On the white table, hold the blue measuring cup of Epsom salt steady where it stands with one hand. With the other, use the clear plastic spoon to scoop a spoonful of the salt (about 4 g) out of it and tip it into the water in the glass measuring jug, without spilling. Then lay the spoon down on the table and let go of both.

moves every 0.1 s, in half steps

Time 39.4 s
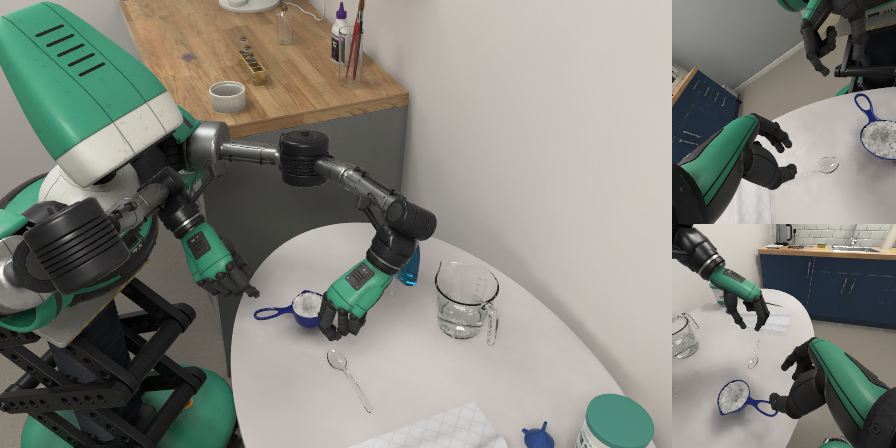C538 R466699463555582518530501404024t515519624i515574625m507544574r490540566l479539560e425629402 L507703441497600505583500555024t515473625i524434625m507433625r490460566l479461560e488669518

hold
hold
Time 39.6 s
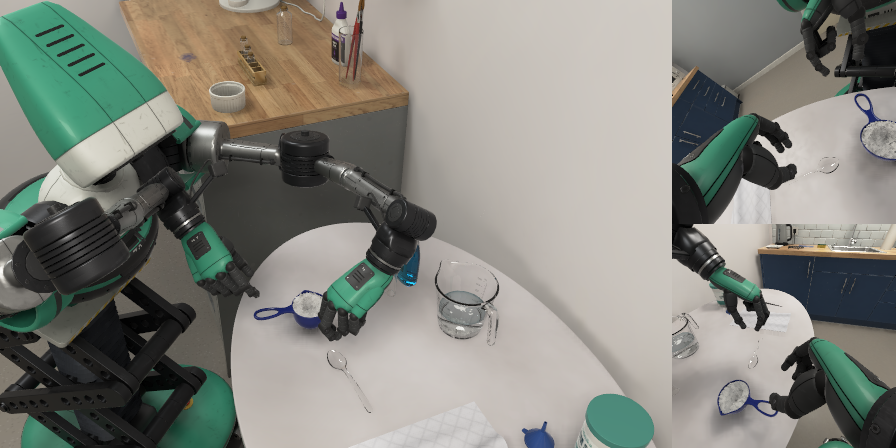C538 R466699463555582518530501404024t515519624i515574625m507544574r490540566l479539560e425629402 L507703441497600505583500555024t515473625i524434625m507433625r490460566l479461560e488669518

hold
hold
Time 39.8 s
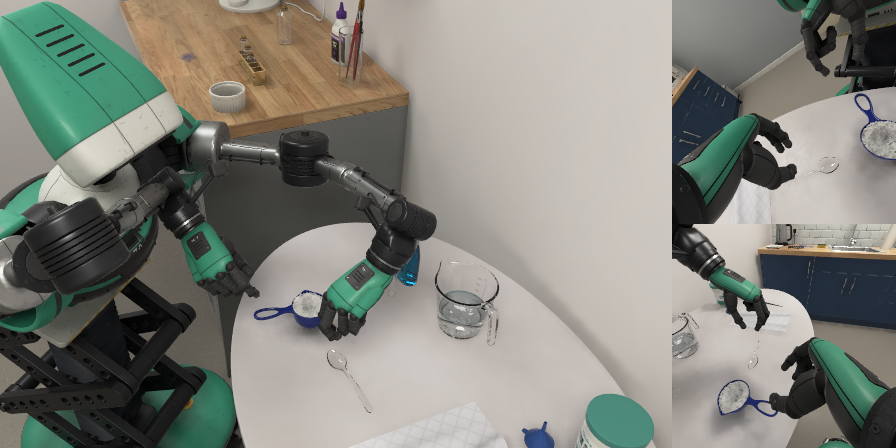C538 R466699463555582518530501404024t515519624i515574625m507544574r490540566l479539560e425629402 L507703441497600505583500555024t515473625i524434625m507433625r490460566l479461560e488669518

hold
hold
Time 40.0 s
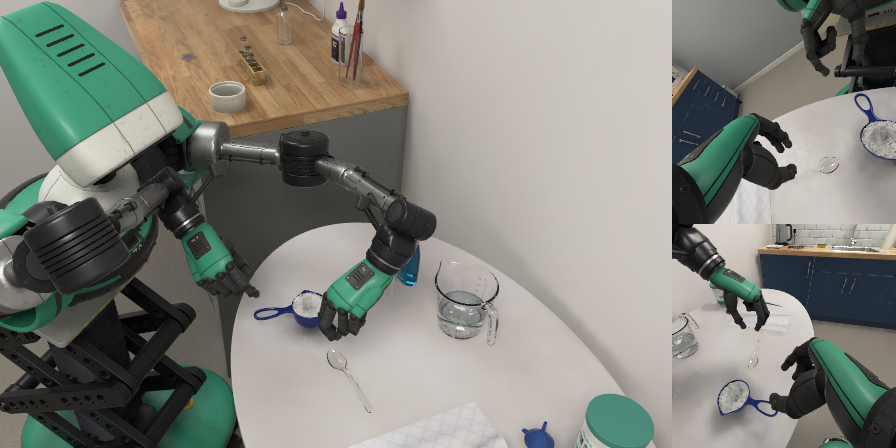C538 R466699463555582518530501404024t515519624i515574625m507544574r490540566l479539560e425629402 L507703441497600505583500555024t515473625i524434625m507433625r490460566l479461560e488669518

hold
hold
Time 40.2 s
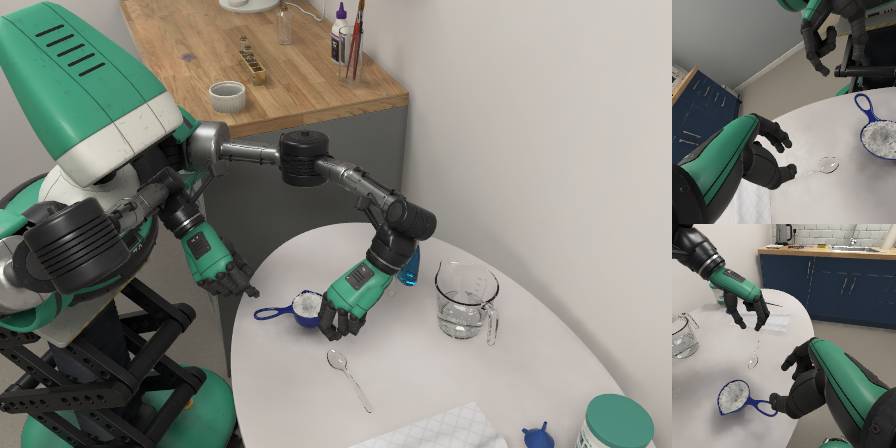C538 R466699463555582518530501404024t515519624i515574625m507544574r490540566l479539560e425629402 L507703441497600505583500555024t515473625i524434625m507433625r490460566l479461560e488669518

hold
hold
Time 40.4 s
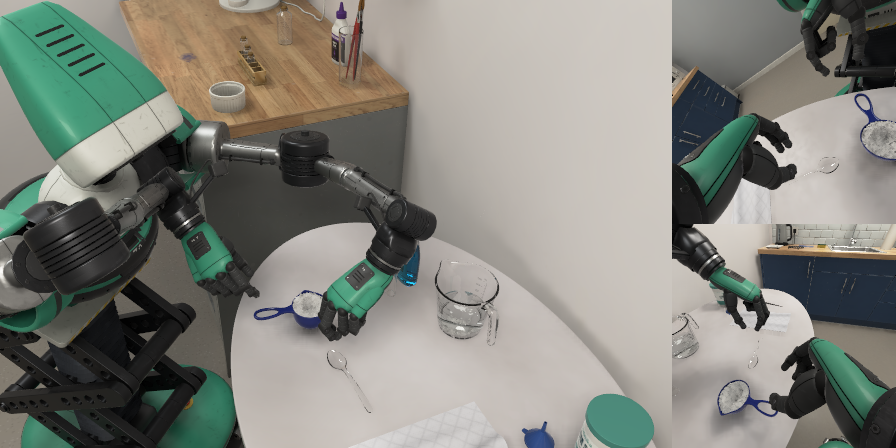C538 R466699463555582518530501404024t515519624i515574625m507544574r490540566l479539560e425629402 L507703441497600505583500555024t515473625i524434625m507433625r490460566l479461560e488669518

done
